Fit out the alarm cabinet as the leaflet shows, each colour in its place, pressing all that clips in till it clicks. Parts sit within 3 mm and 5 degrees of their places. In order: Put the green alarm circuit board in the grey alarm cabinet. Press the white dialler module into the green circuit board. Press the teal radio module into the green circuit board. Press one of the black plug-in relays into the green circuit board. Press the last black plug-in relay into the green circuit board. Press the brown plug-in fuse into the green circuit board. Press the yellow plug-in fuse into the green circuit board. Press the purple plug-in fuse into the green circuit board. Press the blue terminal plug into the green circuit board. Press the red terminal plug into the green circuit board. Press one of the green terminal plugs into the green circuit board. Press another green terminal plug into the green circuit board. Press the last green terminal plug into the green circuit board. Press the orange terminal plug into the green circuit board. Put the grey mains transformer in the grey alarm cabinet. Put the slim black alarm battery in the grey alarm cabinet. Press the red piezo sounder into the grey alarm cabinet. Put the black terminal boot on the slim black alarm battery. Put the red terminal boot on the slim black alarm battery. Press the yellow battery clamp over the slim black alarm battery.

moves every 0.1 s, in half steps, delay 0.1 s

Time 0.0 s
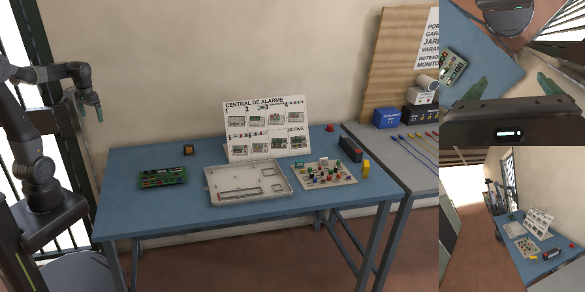C532 R348678602500600500415500553110e304589527

hold
E491503
E467511
E435521
E403532
E379539
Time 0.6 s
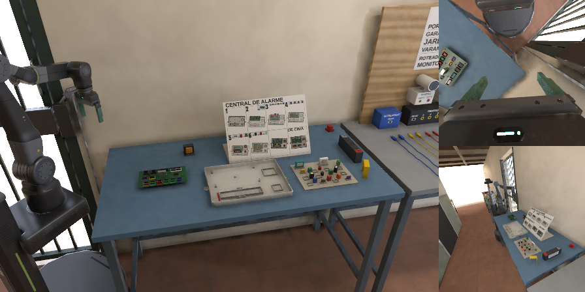C532 R348678602500600500415500553110e304589527

E369543
E374541
E393535
E425524
hold
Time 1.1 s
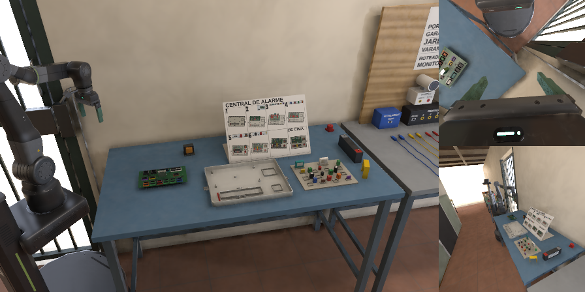C532 R348678602500600500415500553110e304589527

hold
hold
hold
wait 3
B498499501
B492496506
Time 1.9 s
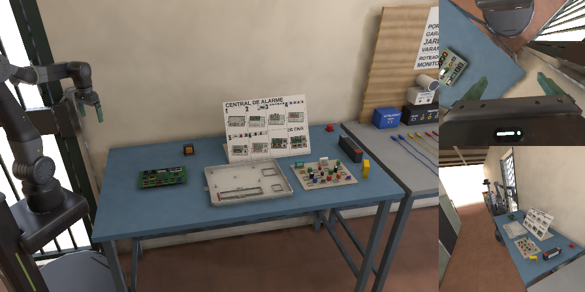C532 R348678602500600500415500553110e304589527

B482491512
B471486518
B462482524
B456478529
B450475533
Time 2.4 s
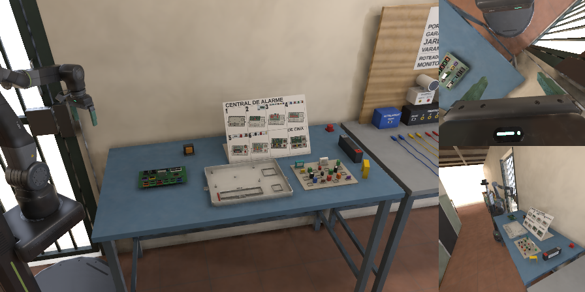C532 R342678592500600500413500549110e302589513

B446472536
B443471538
B443471538
B444471537
B447473535
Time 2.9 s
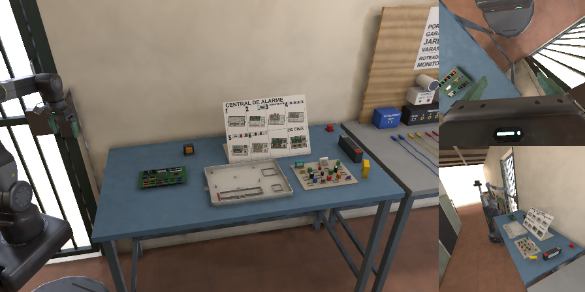C532 R329678563500600500407500536110e301589481

B451476532
B458479528
B466483523
B474487517
B484492510
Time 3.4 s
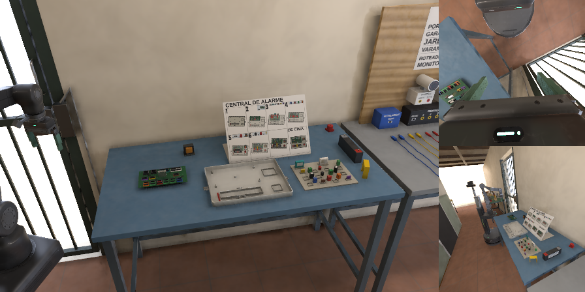C532 R322678538500600500403500525110e304589453

B493496505
B496495504
B493487509
B487476516
B481467523
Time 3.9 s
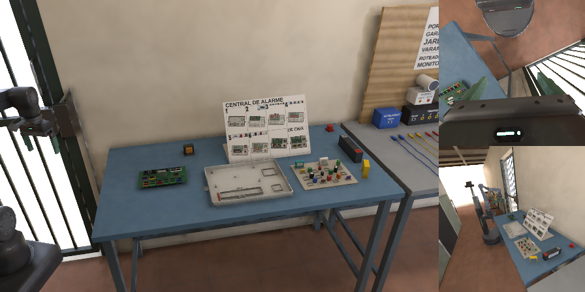C532 R322678533500600500402500522110e307589446

B477459528
B474453532
B471448535
B470445538
B469444539
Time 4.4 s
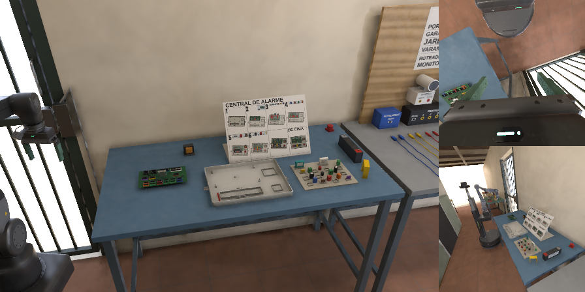C532 R332678516500600500401500511110e326589429

B470444539
B471446537
B473450534
B475456530
B479463526
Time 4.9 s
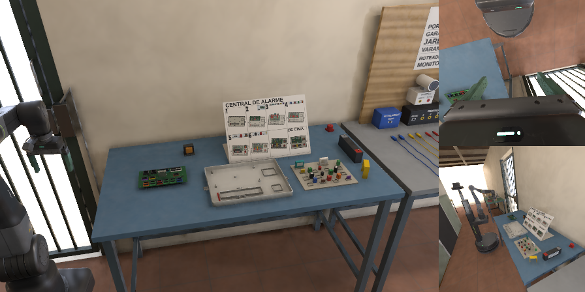C532 R347678498500600500400500496110e354589411

B484472520
B489481513
B494490507
B499496502
B502494500
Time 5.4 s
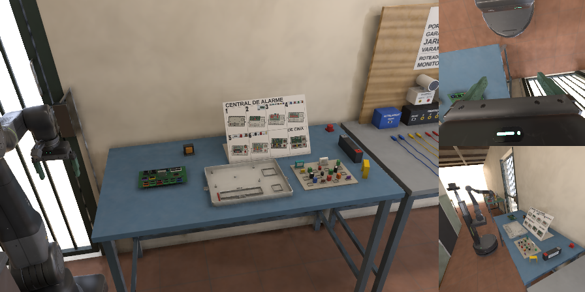C532 R355678490500600500401500489110e368589404

B502486500
B503478501
B504472501
B504466502
B505460502
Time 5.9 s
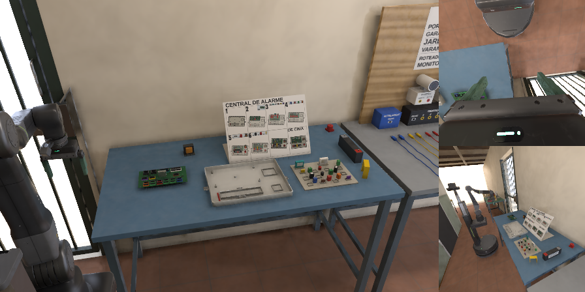C532 R363678492500600500401500489110e376589406

B506454502
B507449502
B508445503
B508441503
B508437503
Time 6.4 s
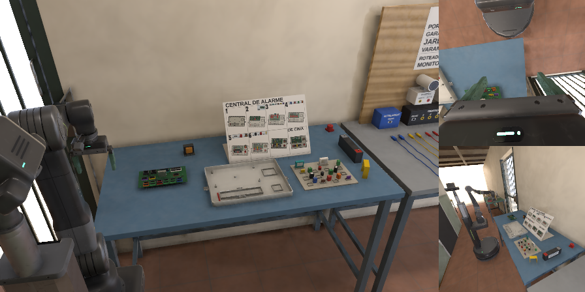C532 R388678498500600500401500488110e402589412

B509435503
B510433503
B510431503
B509430504
B509430504
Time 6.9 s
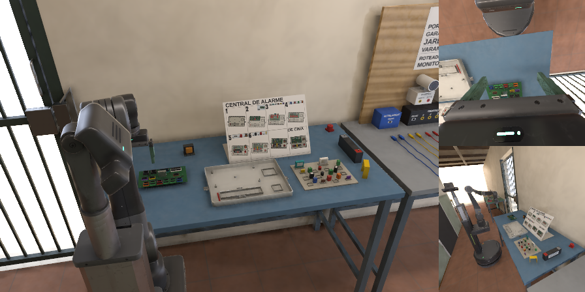C532 R423678508500600500401500487110e438589422

B509431503
B509433503
B509435503
B509437503
B508441503
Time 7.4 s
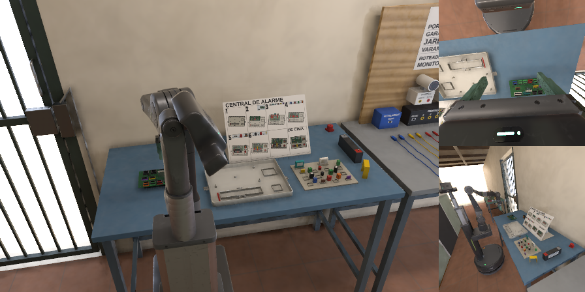C532 R459678518500600500401500486110e475589432

B507445503
B507450502
B506455502
B505460502
B505466502
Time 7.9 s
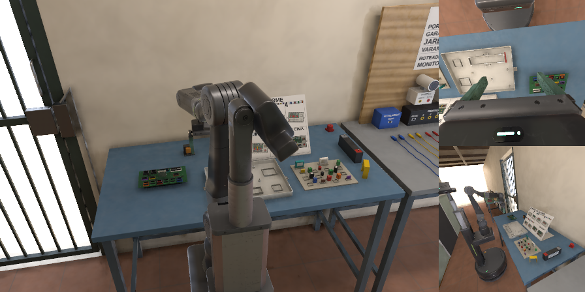C532 R487678526500600500401500485110e504589440

B504473501
B503480501
B502486501
B501493500
hold
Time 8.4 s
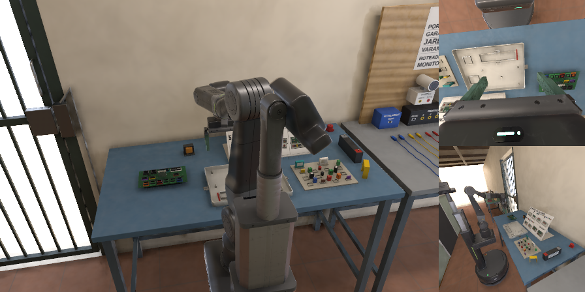C532 R500678530500600500401500484110e517589444

hold
E502500
E516497
E540491
E571484
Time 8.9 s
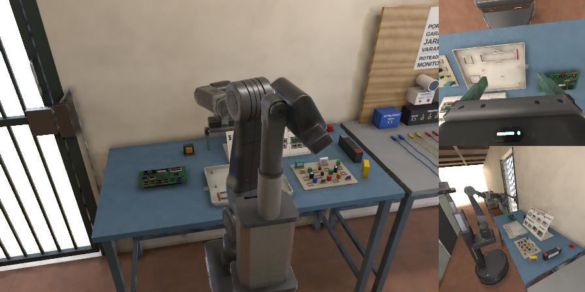C532 R500678530500600500401500484110e517589444

E601477
E626472
E644468
E654465
E655465
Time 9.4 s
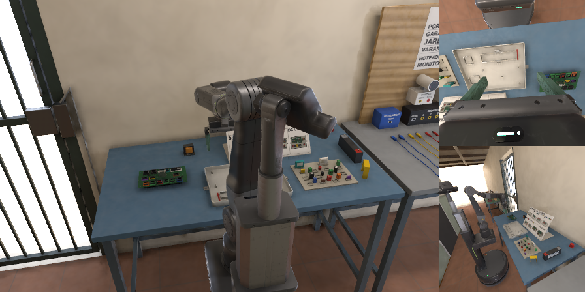C532 R500678530500600500401500484110e517589444

E647467
E630471
E606476
E575483
E543490
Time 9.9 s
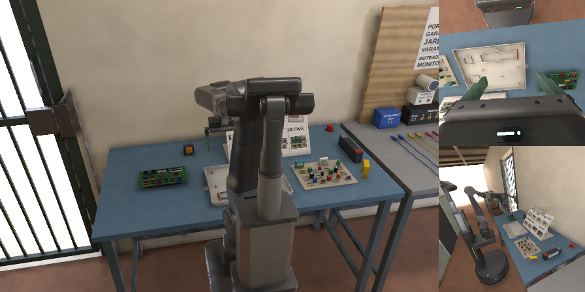C532 R500678530500600500401500484110e517589444

hold
hold
hold
hold
hold
hold
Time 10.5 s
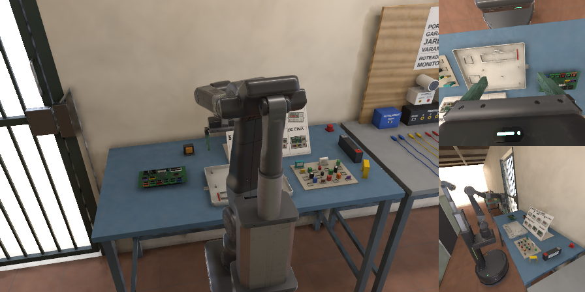C532 R500678530500600500401500484110e517589444

R495502503500496500460
R487506505500492500460
R466514516500480500460
R444522525500464500500
R419532534500450500460
R403538543500440500460
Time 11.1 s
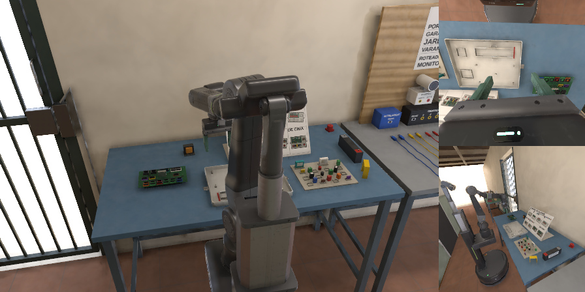C532 R493681533500600500405500468073e515589450

R397542546500436500477
R394542548502434502500
R394542548502432502500
R394542548500432502500
R394542548500434502500
